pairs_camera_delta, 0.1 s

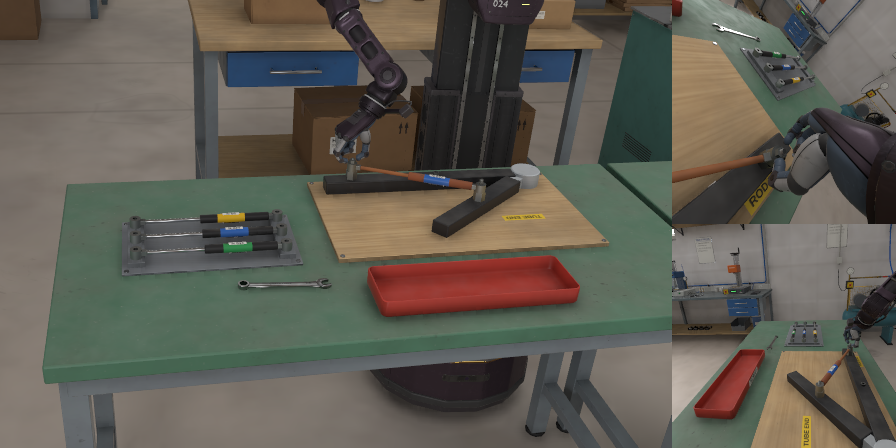R 34 -137 1864, -6 88 48, -85 21 -48, 12, tips 14 22 90, 15 57 91, 5 37 58, -8 34 52, -18 33 47. Base. Camera 843, 6 -87 -48

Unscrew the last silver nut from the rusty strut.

position x=+1 y=+1 z=+2 rotation rx=-1.4 ry=+27.9 rz=+15.6 grip=-1 thumb thumb_x=+1 thumb_y=+2 thumb_z=+0 index index_x=+0 index_y=-1 index_z=+0 middle middle_x=+0 middle_y=+0 middle_z=+4 ring ring_x=+0 ring_y=+0 ring_z=+2 little little_x=+0 little_y=+0 little_z=+3 | base forward=+0 left=+0 turn_left=+0.0
